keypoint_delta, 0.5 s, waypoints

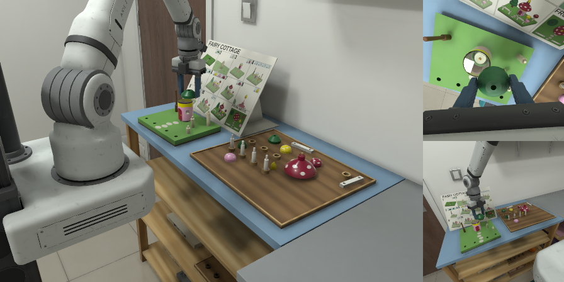R -76 400 1212, 0 100 0, 89 0 -46, 55. Base. Camera 1342, 0 44 90, 100 -1 0

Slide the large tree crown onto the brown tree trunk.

R445495612504499486495500518 B500500500
